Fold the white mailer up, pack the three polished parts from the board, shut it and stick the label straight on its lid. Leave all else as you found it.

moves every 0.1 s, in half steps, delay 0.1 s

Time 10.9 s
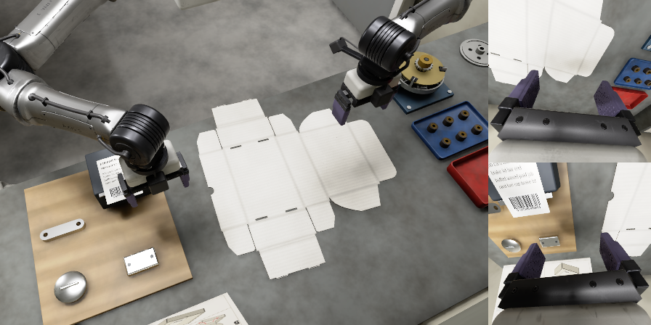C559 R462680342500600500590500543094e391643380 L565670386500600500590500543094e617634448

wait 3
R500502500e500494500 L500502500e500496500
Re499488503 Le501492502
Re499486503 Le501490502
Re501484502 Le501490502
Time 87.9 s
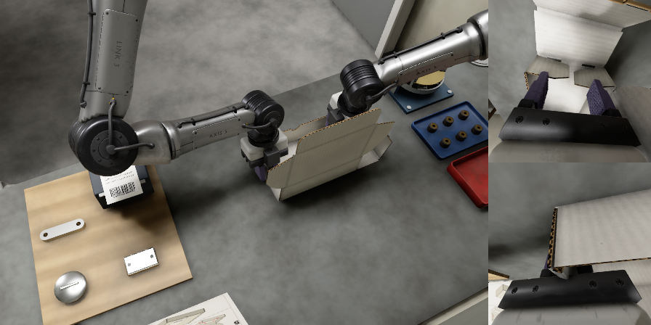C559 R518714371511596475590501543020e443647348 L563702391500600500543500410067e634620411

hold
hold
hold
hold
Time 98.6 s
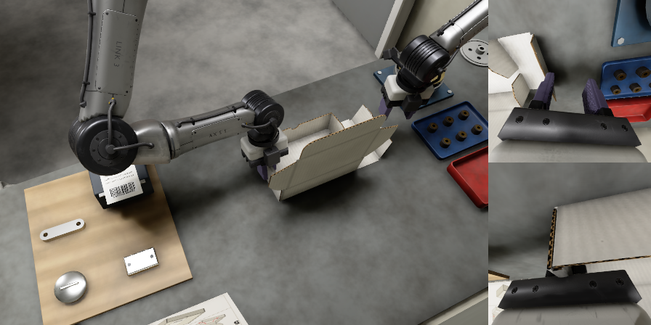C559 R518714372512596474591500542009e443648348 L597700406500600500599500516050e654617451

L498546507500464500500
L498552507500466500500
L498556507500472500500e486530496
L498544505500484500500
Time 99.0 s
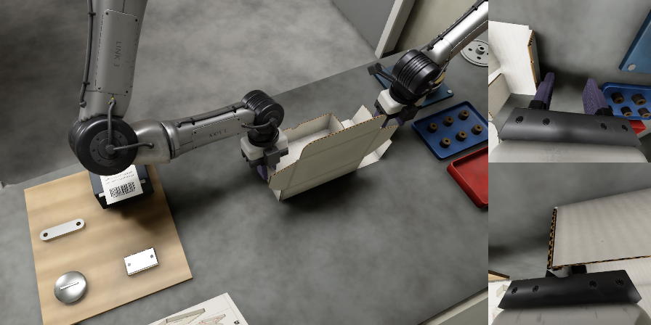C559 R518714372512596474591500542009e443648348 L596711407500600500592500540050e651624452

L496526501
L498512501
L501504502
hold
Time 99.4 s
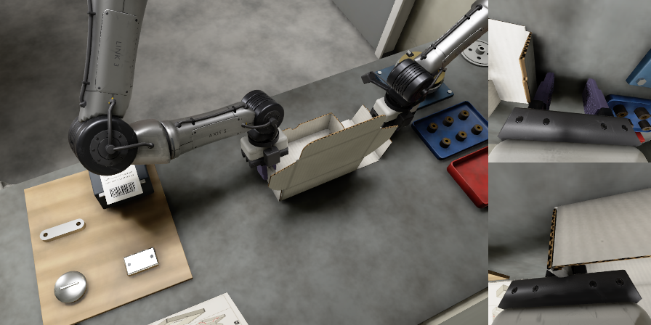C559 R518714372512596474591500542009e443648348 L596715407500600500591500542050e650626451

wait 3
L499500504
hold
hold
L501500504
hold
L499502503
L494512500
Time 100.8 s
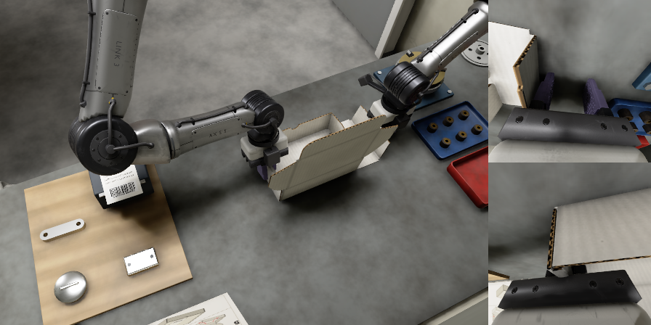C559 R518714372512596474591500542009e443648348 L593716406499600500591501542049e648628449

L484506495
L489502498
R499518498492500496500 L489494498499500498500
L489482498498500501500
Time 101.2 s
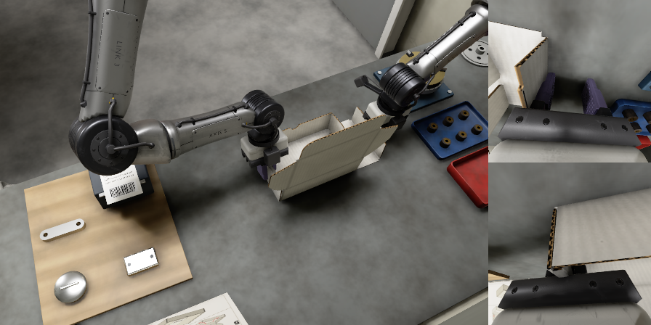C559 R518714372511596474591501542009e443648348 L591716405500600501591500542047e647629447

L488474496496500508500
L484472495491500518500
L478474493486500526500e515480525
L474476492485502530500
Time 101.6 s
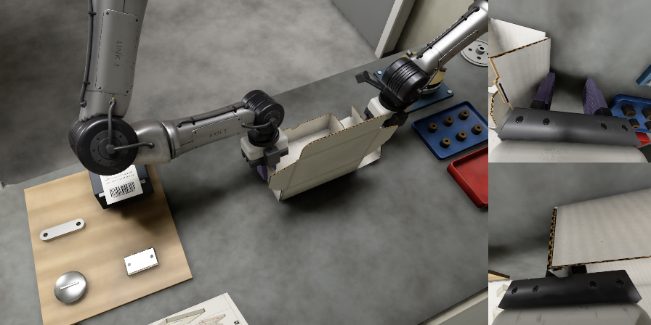C559 R518714372511596474591501542009e443648348 L590711404492600496590509542047e650625451

L471480489486502532500
L466484488487500530500
L466488488486500528500
L464494487486500528500
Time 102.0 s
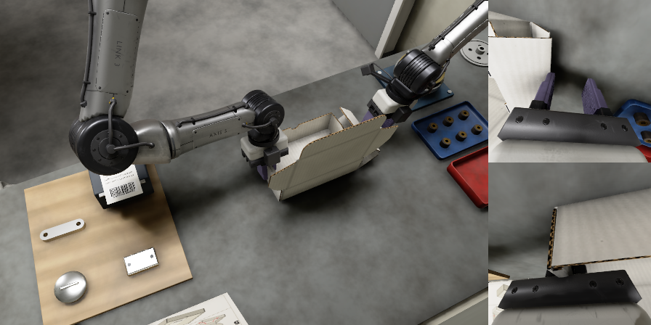C559 R518714372511596474591501542009e443648348 L584706401468594485585535539049e652623456

L464498487488500527500
L465502489491500524500
L466504488491500522500
L470502491489500525500
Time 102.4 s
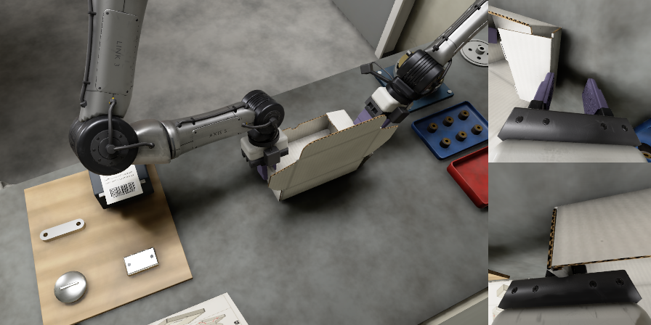C559 R518714372511596474591501542009e443648348 L578704399453585478577552536050e651624457

L475500494489502529500e501496489
L472496493487502530500e499494479
L470494487488500525500e498498475
L465496484493498515500e492508471
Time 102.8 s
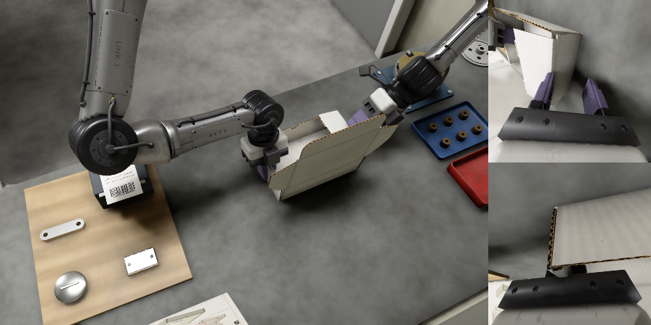C559 R518714372512596474591500542009e443648348 L572704396436571471564571530050e651623454

L460498482
L457500485502502499500
L454504482504502494500
R503518501 L459506486509502482500
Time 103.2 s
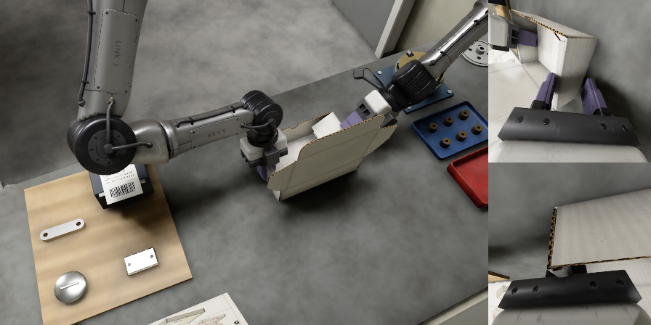C559 R518714371512596474591500542009e442648348 L566703393433568470562573528050e648628450

L491504499513498470500
L496502501514498468500
L496502501516500465490
L503504501513500464500
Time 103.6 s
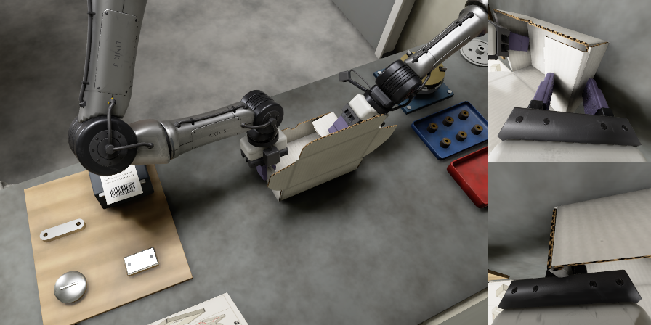C559 R518714371512596474591500543009e442648348 L562704392452585478577552536050e645633447

L508506504512498466490
L508506506509498471500
L508506504505500477500
L506504504504500480490
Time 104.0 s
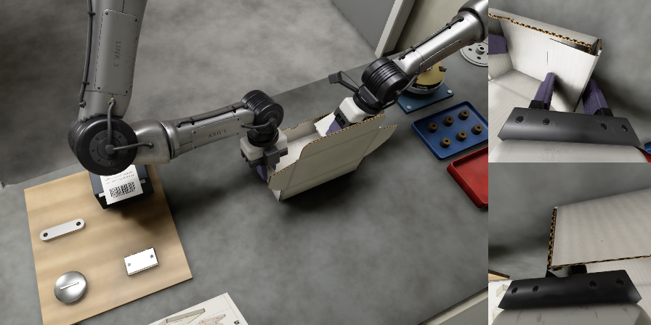C559 R518714371512596474591500542009e443648348 L563705392470594484585534539041e642636442

L506504504504498480490
L503504503504498473500e480508467
L503508503501498466494
L503510503494498464500
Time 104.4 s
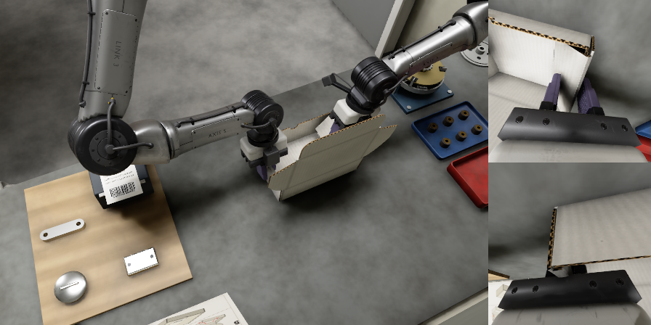C559 R518714371511596474591501542009e443648348 L564706392488598486590517541028e638638435

L502514506489498468494
L504518507485498475495
L502522506482498485496
L503524508487500492500
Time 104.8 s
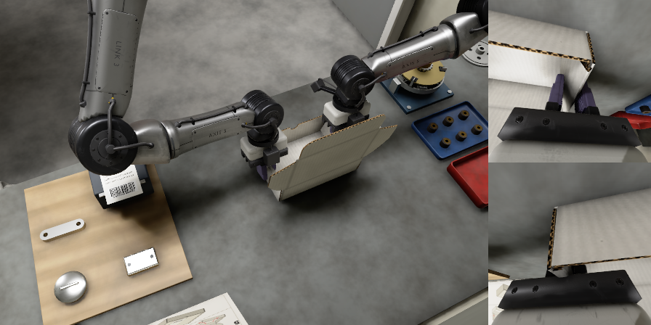C559 R518714371511596474591501542009e443648348 L565708392510597477591501542021e633643434

L504526507494500496500e495508504
L506526504e496506499
L504526505499500498500e494508502
L504520505
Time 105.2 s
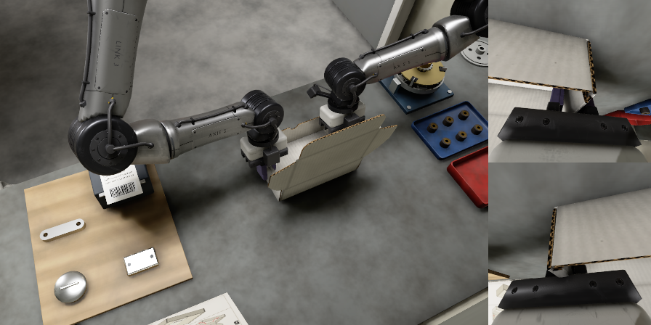C559 R518714371511596474591501542009e443648348 L565712393513595472591500542018e632644434

hold
hold
hold
L506512506
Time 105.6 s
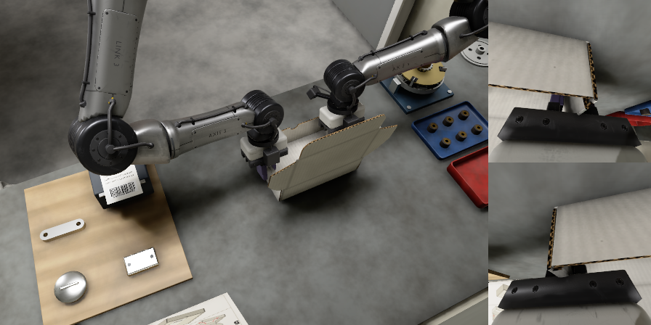C559 R518714371511596474591501542009e443648348 L565713393513595473591500542018e632644434

L509508508498500501491
L511508509497500499491
L511508509497500499491
hold
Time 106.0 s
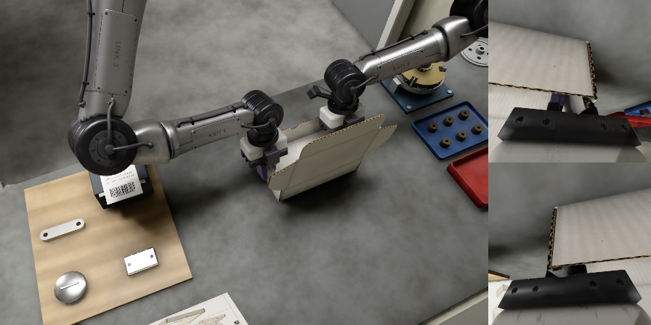C559 R518714371512596474591500542009e443648348 L565713393513595473590500543016e632644435

L506508506498502501493
L506508506499502498493
L506508506499502498493
L506508506498502501494
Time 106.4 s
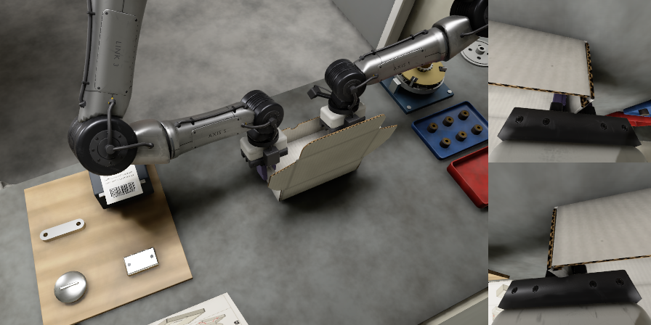C559 R518714371512596474591501542009e443648348 L566713393513595473590500543012e632644435

L506508506498502501494
L504508505497502499495
L504508505
hold
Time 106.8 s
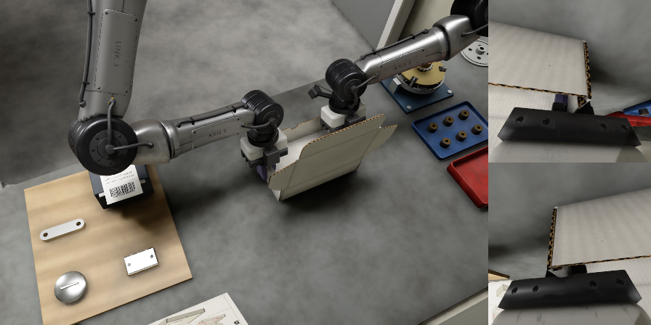C559 R518714371511596474591501542009e443648348 L566713393513595473591500542010e633644435

hold
hold
hold
hold
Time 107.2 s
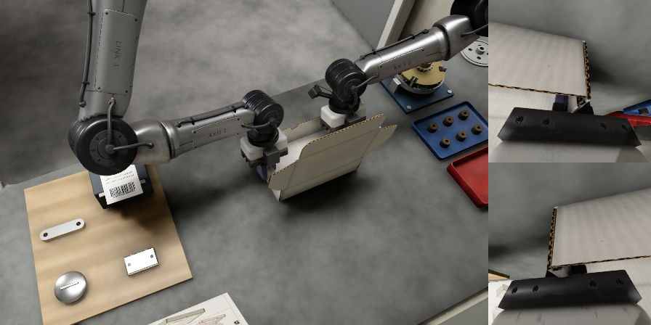C559 R518714371511596474591501542009e443648348 L566713393513595472591500542009e633644435

L504508505500500500508
hold
L504510505
L504514505
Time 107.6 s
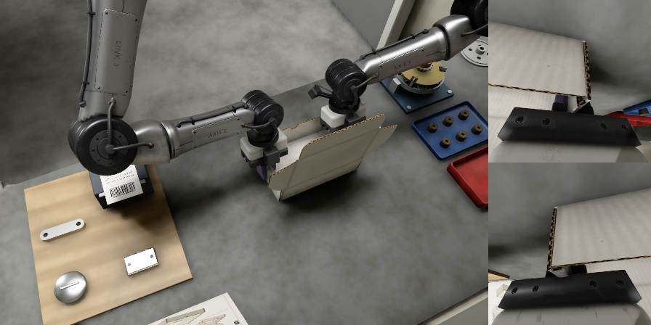C559 R518714371512596474591501542009e443648348 L566713393513595472591500542010e633644435

L504520505
L504524505
L504528505
L503530503
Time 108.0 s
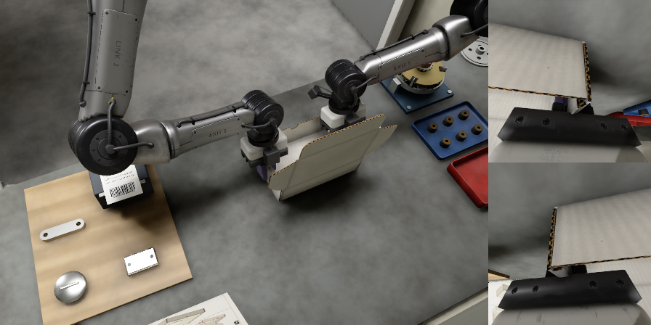C559 R518714371511596474591501542009e443648348 L566713393513596474590499543010e632644435

L503530503496502499508
L503528503
L503528503495500498510
L503530503495500498503
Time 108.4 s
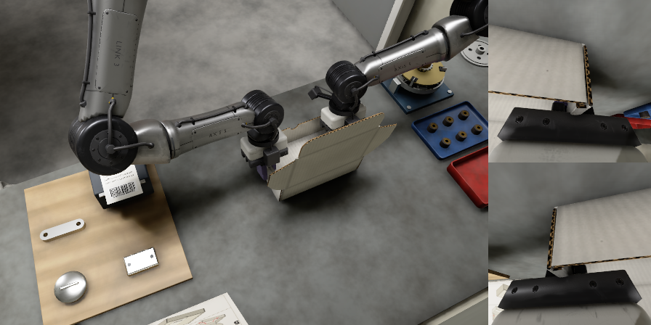C559 R518714371511596474591501542009e443648348 L566714394512596474590500543010e632644435

L503530503495502498500
hold
hold
hold
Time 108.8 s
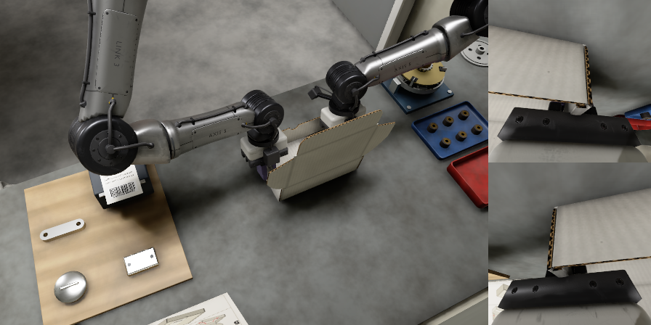C559 R518714371511596474591501542009e443648348 L566714393511596474591501542013e632644435

hold
hold
R500508500492500496527 L508510504494500494523
R500498500 L508494504e504496499
L505494502494500496500
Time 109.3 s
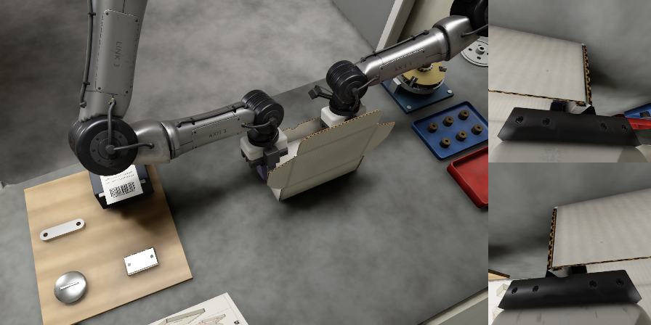C559 R518714372512595473591501542009e442648348 L566713394512596474591500542013e633644435

R502498499
L502500499
R500498500 L499494503
R497472510 L495470510
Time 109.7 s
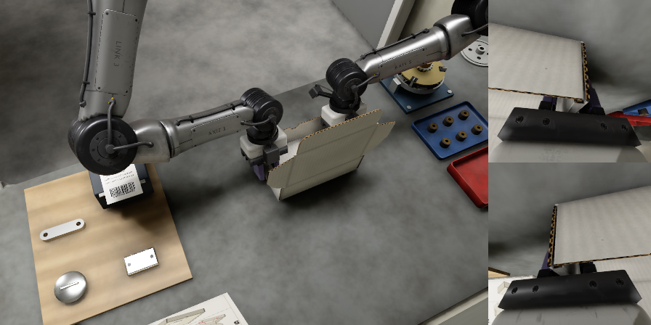C559 R518713372513595471591501542035e442648349 L566712394513595472591500542036e633644435

R493442517e496486489 L493442515
R492428520e497484486 L490430520
R489432518500498500540e498486488 L494434519502502499504
R484458503504486505540 L508454518507512502500
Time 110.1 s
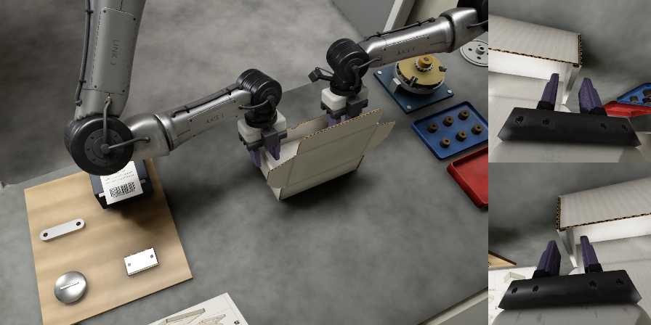C559 R516697376513595472590500544036e441645346 L565697399512596473592500540036e636640435

R477484487510474509540 L524476515513526502500
R475494477510468509540 L534486514517532501500
R473494476510466509540 L534486512518532502500e534448507
R471494478510466511534 L532488514516532503500e532448506
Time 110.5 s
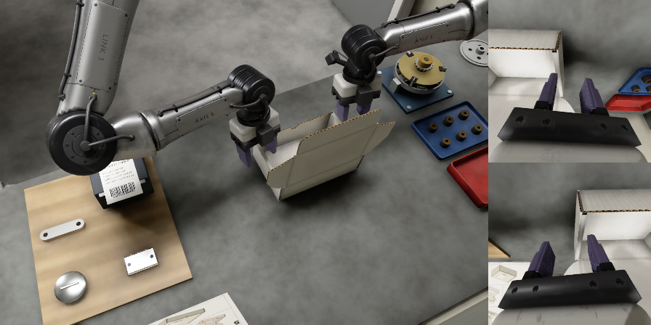C559 R511696372512597480578503562065e435636341 L571693401506598481598498520040e643630437

R474494479510466511500 L532486514516530503500
R474496479510466509500 L533486516518530502500
R473494477510466509500 L534486514517532501500
R471494478510466511500 L532488512515532501500
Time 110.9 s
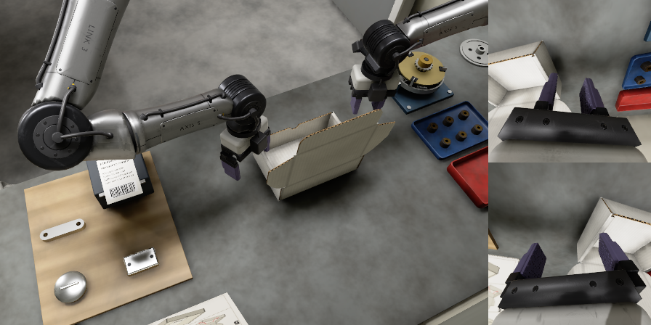C559 R505694367508599490559503581090e430627338 L578690405501600493600498496040e649620439

R471494476510466511500e482456485 L530486509513532502500
R463496472508466510500e477454489 L526486502507534502500
R454496463507468508500 L519490494501536504500
R436498454506470506500 L514490491497536503500
